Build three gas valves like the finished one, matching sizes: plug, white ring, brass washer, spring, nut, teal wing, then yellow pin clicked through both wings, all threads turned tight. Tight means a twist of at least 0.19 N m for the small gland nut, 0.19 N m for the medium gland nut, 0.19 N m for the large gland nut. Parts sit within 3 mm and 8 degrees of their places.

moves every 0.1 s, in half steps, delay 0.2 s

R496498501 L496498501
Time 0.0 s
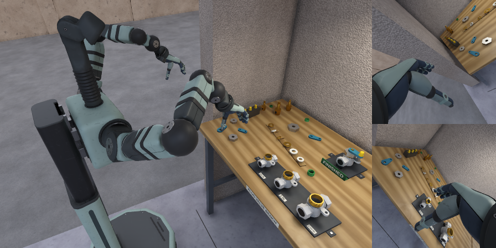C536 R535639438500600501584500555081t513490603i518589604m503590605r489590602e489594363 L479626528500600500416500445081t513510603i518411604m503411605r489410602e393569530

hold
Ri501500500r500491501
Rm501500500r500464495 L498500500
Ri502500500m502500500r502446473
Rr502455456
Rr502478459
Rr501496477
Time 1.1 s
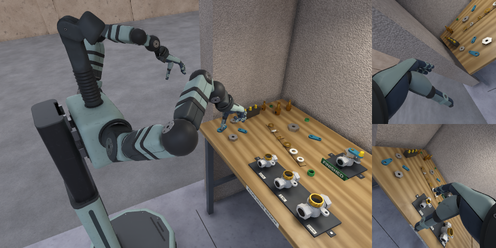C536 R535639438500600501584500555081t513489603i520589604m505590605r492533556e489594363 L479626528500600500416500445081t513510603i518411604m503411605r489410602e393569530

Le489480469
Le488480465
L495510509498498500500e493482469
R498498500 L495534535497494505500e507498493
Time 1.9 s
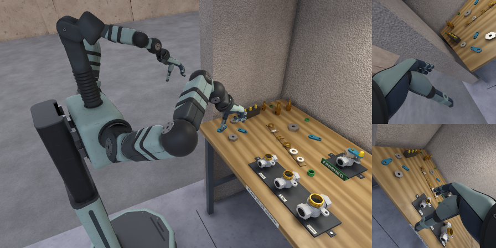C536 R535639438500600501584500555081t513489603i520589604m505590605r491533555e489594363 L478635536496600496420494440081t513510603i518411604m503411605r489410602e393568528

L446580596491480509500
L436574593491480509500
L426570593493480507500
L419562590493478505500
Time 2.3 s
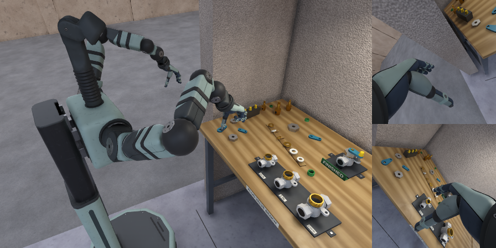C536 R535639438500600501584500555081t513489603i520589604m505590605r491533555e489594363 L469653557489599488430484430081t513510603i518411604m503411605r489410602e392576539

L408556585493478505500
L399548581495478505500e445538539
L394540573497476505500e438536532
L387532568499476504500
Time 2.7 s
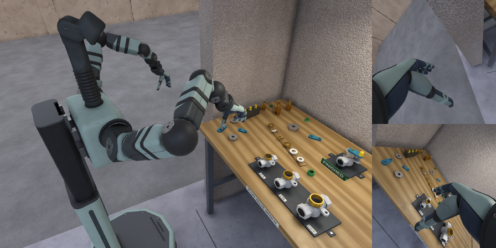C536 R535639438500600501584500555081t513489603i520589604m505590605r491533555e489594363 L448667578487597480444476420081t513510603i518411604m503411605r489410602e381583548

L380524563498476502500
L376514558498476502500
L386508546500478502500e437506488
L410502531500484502500e494450460
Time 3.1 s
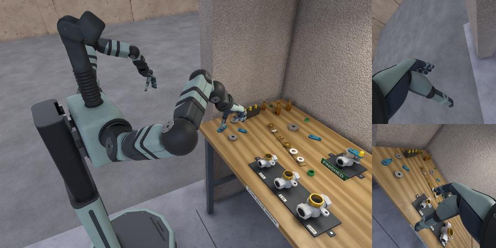C536 R535639438500600501584500555081t513489603i520589604m505590605r491533555e489594363 L423673592489596476460473412081t513510603i518411604m503411605r489410602e365590551

L428496518500486502500e534422446
L435492512502488502500e539436453
L429492513502486500500e529456463
L404486517502482500500e526458459
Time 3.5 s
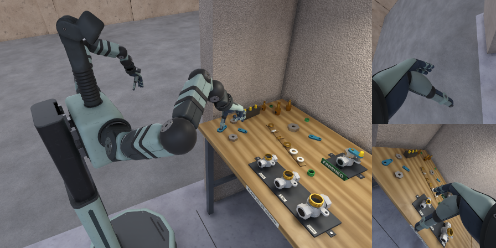C536 R535639438500600501584500555081t513489603i520589604m505590605r491533555e489594363 L407673597491596475470473408081t513510603i518411604m503411605r489410602e366579542

L375478518504478499500e526462457
L366468509506476499500e522466460
L366458501508476499500e517472465
L371450494510476498500e515476467
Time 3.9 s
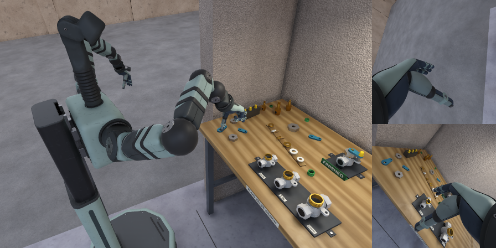C536 R535639438500600501584500555081t513489603i520589604m505590605r491533555e489594363 L387670601494597476482475405081t513510603i518411604m503411605r489410602e371571533

L374446486510476498500e513480468
L379440477510476500500e513480468
L382432468512476500500e513480468
L390426459514478500500e515482465
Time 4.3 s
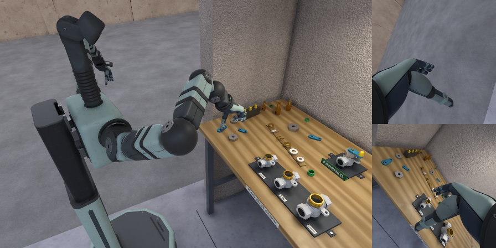C536 R535639438500600501584500555081t513489603i520589604m505590605r491533555e489594363 L357658598499599483501483401081t513510603i518411604m503411605r489410602e373566526

L397422452514480502500e514484463
L406416444515480504500e516484461
L415416438515480504500e518484463
L432424440514482502500e525490476
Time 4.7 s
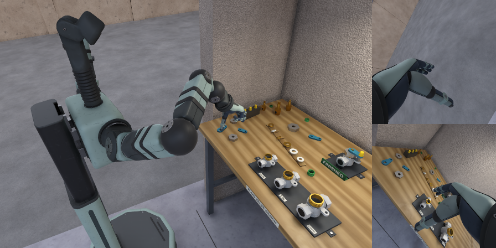C536 R535639438500600501584500555081t513489603i520589604m505590605r491533555e489594363 L335641589500600494516494401081t513510603i518411604m503411605r489410602e376562518

L452438451512486502500e525496492
L474464474e518500499
L491490491
hold
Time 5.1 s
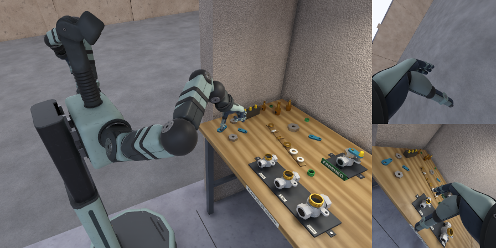C536 R535639438500600501584500555081t513489603i520589604m505590605r491533555e489594363 L325628580499600503526503403081t513510603i518411604m503411605r489410602e381561514

hold
hold
hold
L498500498
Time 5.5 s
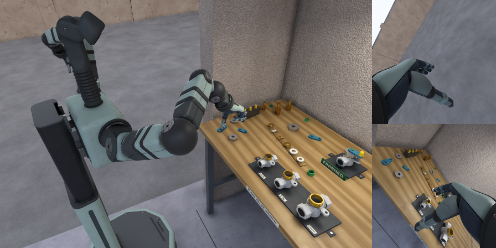C536 R535639438500600501584500555081t513489603i520589604m505590605r491533555e489594363 L324628579499600502526503403081t513510603i518411604m503411605r489410602e381561515

L496500499
hold
hold
hold
B501500500
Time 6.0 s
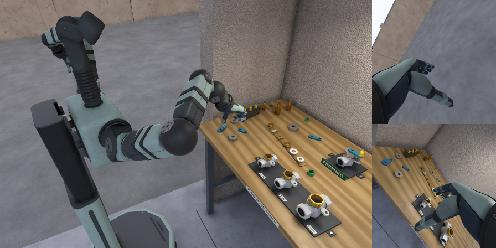C536 R535639438500600501584500555081t513489603i520589604m505590605r491533555e489594363 L324628579499600502526503403081t513510603i518411604m503411605r489410602e380561515

B507502503
B517505507
B529508512
B539510516
B547513520
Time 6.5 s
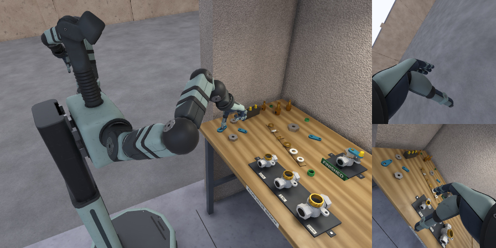C536 R537639442500600502583499556081t513489603i520589604m505590605r491533555e495594370 L324628581499600503527503404081t513510603i518411604m503411605r489410602e383561519

B553515523
B557516524
B557516524
B555516523
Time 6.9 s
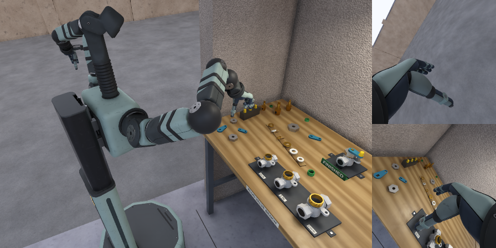C536 R553639472500600501579500561081t513489603i520589604m505590605r491533555e514594393 L331628595498600502534503406081t513510603i518411604m503411605r489410602e393561535

B551515522
B544512519
B536510515
B526507511
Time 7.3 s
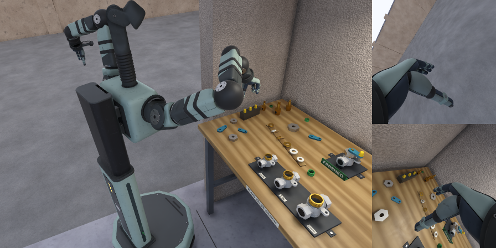C536 R565639497499600501575500566081t513489603i520589604m505590605r491533555e531594419 L336628608498600502539502408081t513510603i518411604m503411605r489410602e401561552

B515504506
hold
hold
hold
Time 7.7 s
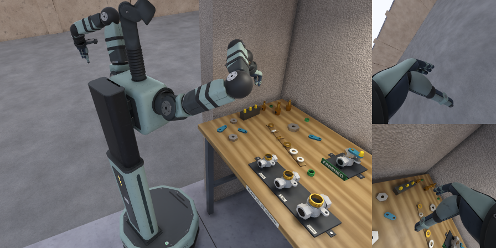C536 R569639510500600501573500568081t513489603i520589604m505590605r491533555e536594427 L337629614498600502542502409081t513510603i518411604m503411605r489410602e403561558

hold
hold
L503500504
hold
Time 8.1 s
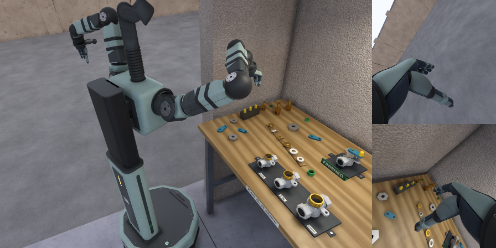C536 R569639509500600501573500568081t513489603i520589604m505590605r491533555e536594427 L337628612498600502542503409081t513510603i518411604m503411605r489410602e404561558

hold
hold
hold
R513512516500498500500
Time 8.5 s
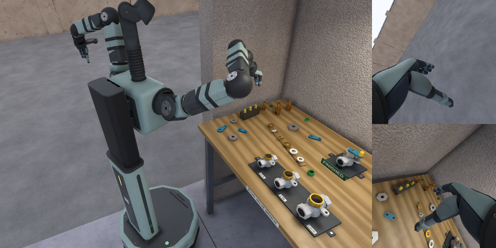C536 R569639509500600501573500568081t513489603i520589604m505590605r491533555e536594427 L337628613498600502542503409081t513510603i518411604m503411605r489410602e404561558

R526528536500494500500t500502501i500496501m500498500
R541544556500490500500t500505501i500492501m500495500
R549554567500490500500t500508501i500489501m500492500
R554558572500488498500t500510501i500489500m500490500
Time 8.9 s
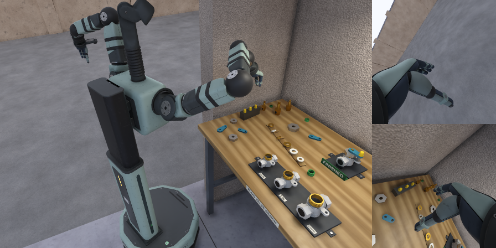C536 R574645516499600501571500571081t513491604i520585605m505588605r491533555e539594433 L337628613498600502542503409081t513510603i518411604m503411605r489410602e404561558

R556558574500488498500t500511500i500490500m500489500
R556560574502488498500t500511500i500489500m500488500
R557562576502488500500t500511500i500489500m500488500
R557562576500488500500t500511500i500489500m500488500
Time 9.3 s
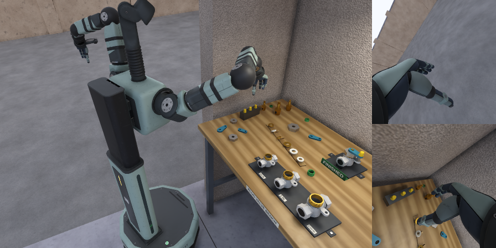C536 R586658532500600500564500576057t513504605i520571606m505575605r491533555e544596450 L337628613498600502542503409081t513510603i518411604m503411605r489410602e404561558

R556560574500488498500t500511500i500489500m500489500
R551556569502490498500t500510500i500495500m500489500
R544550560502490498500t500508500i500496500m500495500
R534540545502492500500t500503500m500496500
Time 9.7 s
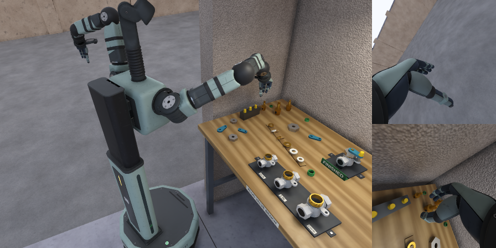C536 R597670546500600499558501581034t513515605i520560606m505563605r491533555e547604470 L337628613498600502542503409081t513510603i518411604m503411605r489410602e404561558

R523530531502494500500t500500499m500499500
R513524518t500506499i500495499m500495499r500500499
R507520509t500501500i500499500m500499500r500501500
R502512502t500504499i500498499m500498499
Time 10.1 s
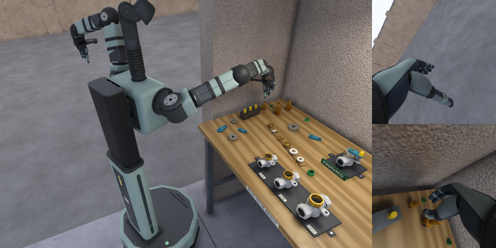C536 R603678555500600500554500584025t513520604i520557606m505558605r491533555e547612482 L337628613498600502542502409081t513510603i518411604m503411605r489410602e404561558

Rt500499500i500502500m500502500r500500501
hold
hold
hold
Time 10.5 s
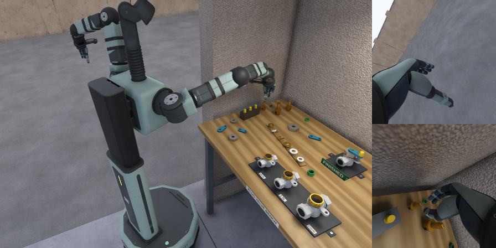C536 R604681556500600500554500584023t513522604i520557605m505557605r491534556e547614483 L337628613498600502542502409081t513510603i518411604m503411605r489410602e404561558

hold
R499498496
hold
hold
R497498496
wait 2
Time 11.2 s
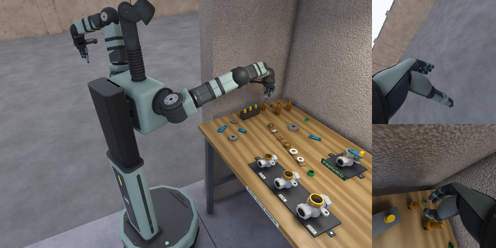C536 R604681556500600500554500584023t513522604i520557605m505557605r491534556e547613482 L337628613498600502542502409081t513510603i518411604m503411605r489410602e404561558

R496508503
R495516507
R493522509
R493522509
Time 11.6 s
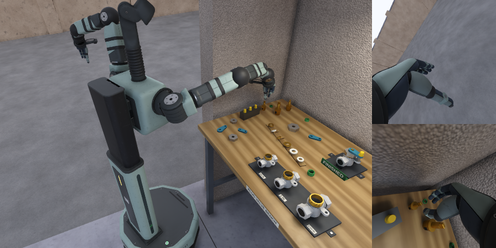C536 R603683557500600500554500584023t513522604i520557605m505557605r491534556e547614483 L337628613498600502542502409081t513510603i518411604m503411605r489410602e404561558

R495522505498500498500
R498520500
R498520498500500500500
R497522496
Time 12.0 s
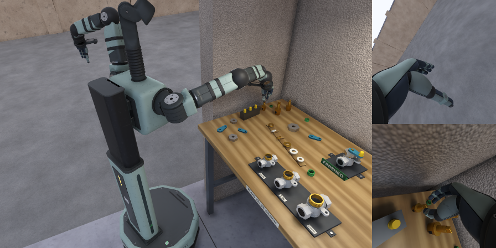C536 R603688559500600499554500584023t513522604i520557605m505557605r491534556e547617485 L337628613498600502542502409081t513510603i518411604m503411605r489410602e404561558

R499522496
R499520496t500501500i500499500m500499500
R500512498t500504500i500496500m500496500
R500504498
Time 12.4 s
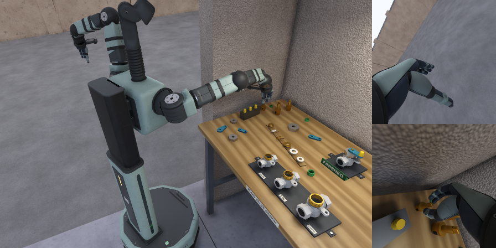C536 R602692558500600500554500584022t513522604i520556605m505557605r491534556e547620485 L337628613498600502542502409081t513510603i518411604m503411605r489410602e404561558

R498500498i500496500m500496500
R498500498t500503500i500496500m500496500
Ri500496500m500496500
Rt500503500i500496500m500496500
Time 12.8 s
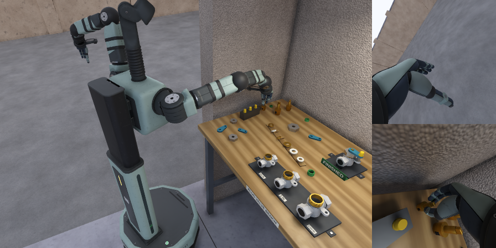C536 R602693559500600500554500584013t513526604i520551605m505552605r491534556e547620485 L337628613498600502542502409081t513510603i518411604m503411605r489410602e404561558

Rt500503500i500496500m500496500
Ri500496500m500496500
Ri500495500m500495500
Rt500499500i500495500m500497500
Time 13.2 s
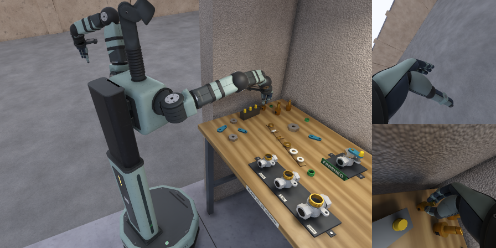C536 R602693559500600500554500584007t513528604i520547605m505548605r491534556e547620486 L337628613498600502542502409081t513510603i518411604m503411605r489410602e404561558

R500494498t500503499i500499499m500499499
R499488496t501508497i499498498m500498498r500500498
R499476496t501513496i499497498m500497498
R497462496m500496498r500500497
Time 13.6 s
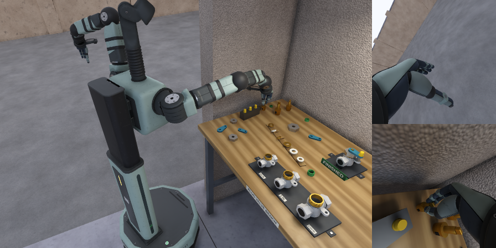C536 R603692558500600500554500584005t513528604i520546605m505547605r491534555e547620485 L337628613498600502542502409081t513510603i518411604m503411605r489410602e404561558

R498454498e497484496
R498456498t501509498i498495498r500500498
R498472498m499495498r500500498
Rr500500498
